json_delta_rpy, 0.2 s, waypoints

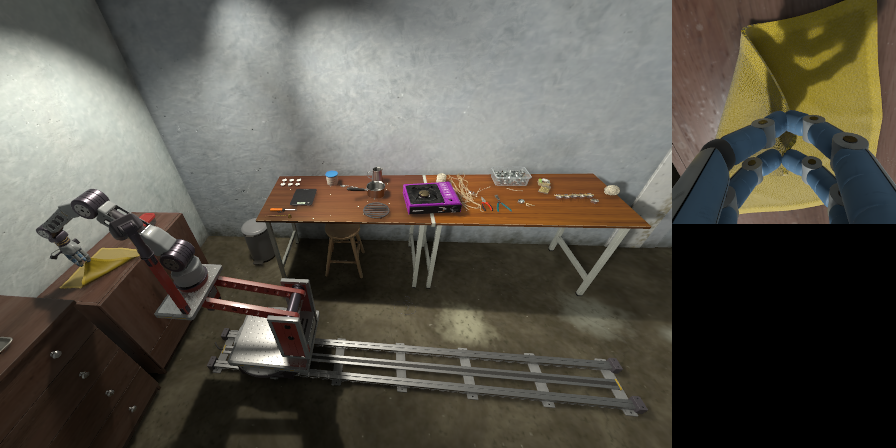R 937 0 153, 0 -4 -100, 99 -16 1, 0, tips 19 -3 147, 18 6 149, -18 5 147, -18 -10 148. Base. Camera -705 912 1213, 15 -76 -63, -99 -13 -8

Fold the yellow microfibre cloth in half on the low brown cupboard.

{"arm": {"position": {"x": 35.4, "y": -11.6, "z": 19.0}, "rotation": {"roll": -1.7, "pitch": 0.9, "yaw": 6.8}, "thumb": {"thumb_x": 0.0, "thumb_y": 29.8, "thumb_z": -20.3}, "index": {"index_x": 0.0, "index_y": -43.8, "index_z": -33.8}, "middle": {"middle_x": 0.0, "middle_y": -39.0, "middle_z": -29.0}, "ring": {"ring_x": 0.0, "ring_y": 44.0, "ring_z": -31.5}}}
